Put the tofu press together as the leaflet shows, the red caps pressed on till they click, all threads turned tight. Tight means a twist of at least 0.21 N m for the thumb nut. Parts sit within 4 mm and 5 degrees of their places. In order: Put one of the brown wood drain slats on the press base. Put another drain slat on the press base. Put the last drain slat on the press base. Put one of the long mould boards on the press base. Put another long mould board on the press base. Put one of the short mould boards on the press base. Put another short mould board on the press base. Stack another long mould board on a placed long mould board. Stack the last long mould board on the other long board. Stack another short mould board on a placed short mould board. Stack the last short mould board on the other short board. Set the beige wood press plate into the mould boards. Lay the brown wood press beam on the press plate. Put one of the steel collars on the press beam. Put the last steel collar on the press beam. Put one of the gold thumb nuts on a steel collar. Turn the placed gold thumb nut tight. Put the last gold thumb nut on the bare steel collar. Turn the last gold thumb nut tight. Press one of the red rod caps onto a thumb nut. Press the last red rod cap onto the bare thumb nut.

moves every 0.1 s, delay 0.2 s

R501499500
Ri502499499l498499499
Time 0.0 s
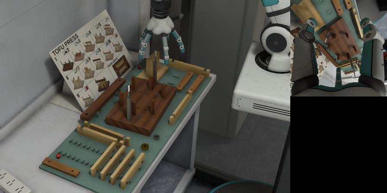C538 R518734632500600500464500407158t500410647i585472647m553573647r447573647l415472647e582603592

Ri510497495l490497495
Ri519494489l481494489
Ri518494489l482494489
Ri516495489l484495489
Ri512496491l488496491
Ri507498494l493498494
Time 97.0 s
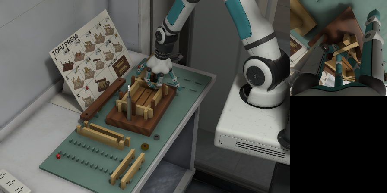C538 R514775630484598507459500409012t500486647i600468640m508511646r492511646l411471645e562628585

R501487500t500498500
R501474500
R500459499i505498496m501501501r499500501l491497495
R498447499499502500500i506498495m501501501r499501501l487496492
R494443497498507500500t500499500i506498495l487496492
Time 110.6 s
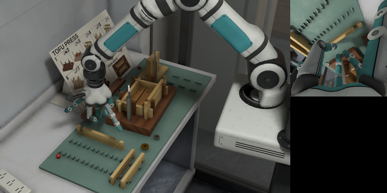C538 R460770565501600500547500588023t500480646i612463629m512516647r489516647l387464629e534638554

R502518501
R501508501
R501502501
hold
hold
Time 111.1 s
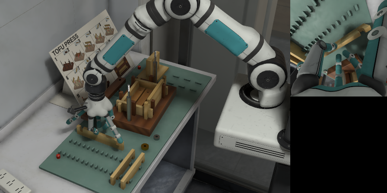C538 R460779565500600500547500588023t500480646i612463629m511516647r489516647l387464629e530643555

R501506500
R501512500
R501514501
R501511501
R502506501
hold
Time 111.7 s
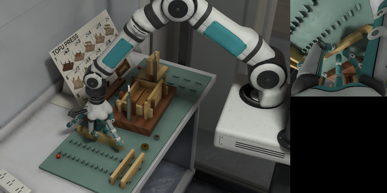C538 R460784565500600500547500588023t500480646i612463629m511516647r489516647l387464629e528646555

hold
hold
R501499500t500503500m498497500r502497500
Rt500504500m497496500r503496500
Rm497496500r503496500
Rt500504501m497496500r503496500
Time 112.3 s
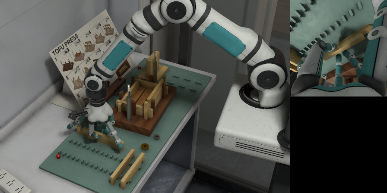C538 R460785565500600500547500588021t500481646i612463629m511515647r489515647l387464629e528646555

Rt500504501m497496500r503496500
Rt500505500m497495500r503496500
Rt500502499m499498499r501499499
Rt500510493i499501501m494492494r505492494l501500501
Rt500519487i496502504m490485488r510485488l504501504
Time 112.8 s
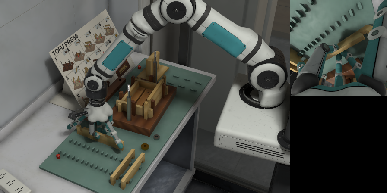C538 R460785565500600500547500588011t500486648i612463629m508511648r492511648l387464629e528646555

Rt500525482i493502506m487481484r513481485l507502506
R501492501i494502505l507502506
R501480501i494502505m488482486l506502505
R501465500t500523484i494502505l506502505
R501451500i494502505l506502505
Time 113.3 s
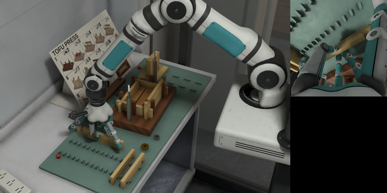C538 R460783565500600500547500588007t500487646i606465635m506509646r494509646l394465635e529644555

R500443502500499500500
R499441506500497500500
R496449519500490500500
R490463536500480500500
R486476549500472499500
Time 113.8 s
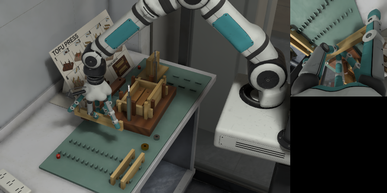C538 R460755567499600500543500590007t500487646i600468640m506509646r494509646l400467640e541631554

R485484555500468499500
R489487555500467500500
R498488551501466501500
R510488546501465501500
R521488540500465500500m489482486r511482487
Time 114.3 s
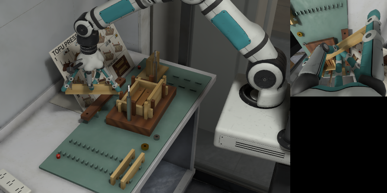C538 R453745594500600499489501599007t500487646i600468640m506509646r494509646l400468640e540636566

R533487534500466500500
R545488527501466500500
R552489522501466500500
R555491520500467500500
R548505516500472500500
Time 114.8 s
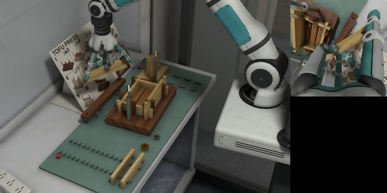C538 R470738613500600500430500572007t500487646i600468640m506509646r494509646l400468640e552627570

R534528511500481499500
R518542506500489499500
R507543502
R503534500
R502523500
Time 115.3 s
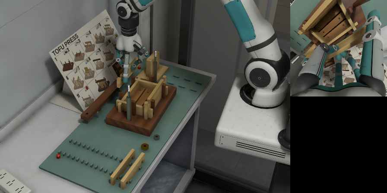C538 R488750620500600499408500540007t500487646i600468640m506509646r494509646l400468640e555627574

R501513500
hold
hold
hold
hold
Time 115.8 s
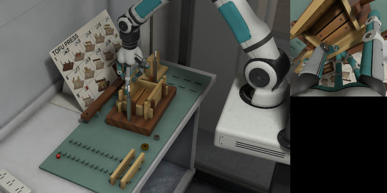C538 R488760620500600499408500540007t500487646i600468640m506509646r494509646l400468640e552630576

R499500500501500499500r510482486
R498502501
R498503501
R500504500
R501506500
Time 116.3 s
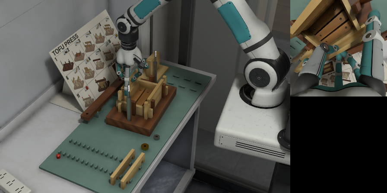C538 R488761620501600500409501540007t500487646i600468640m506509646r494509646l400468640e551631577

R501507500
R501507500
R501506500
R501504500m490481486
R501502500
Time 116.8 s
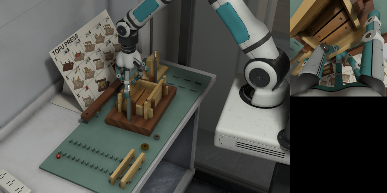C538 R488765620501600500408501540007t500487646i600468640m506509646r494509646l400468640e549633578

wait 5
R501500499
hold
hold
Rt500518489m492485490r507486491
R501500500500501500500t500506497m497495497r502495497
